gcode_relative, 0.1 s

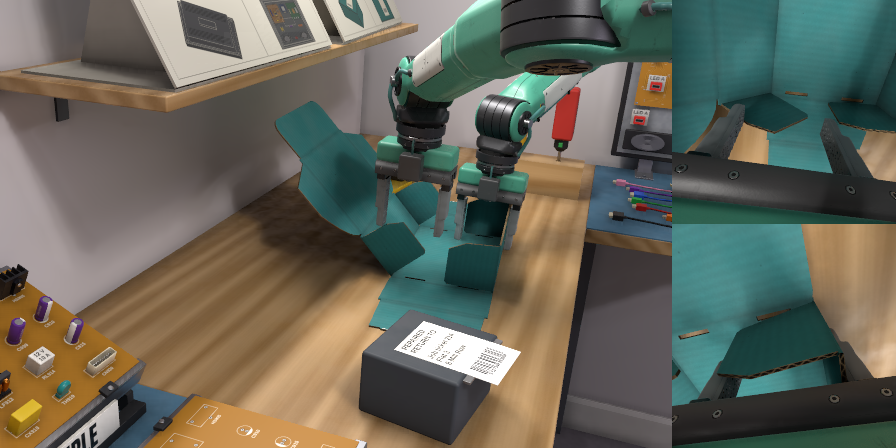R 496 -266 14, 4 5 -100, -99 16 -3, 75. L 610 -83 94, 3 0 -100, -99 15 -3, 77. Base. Camera 525 917 468, 18 -92 -36, -98 -21 5

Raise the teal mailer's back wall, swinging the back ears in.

T1 G91 G1 X0.0 Y0.0 Z0.0 A0.0 B0.0 C0.0 S74.7
T2 G91 G1 X-10.8 Y1.2 Z-2.3 A0.0 B0.0 C0.0 S75.8
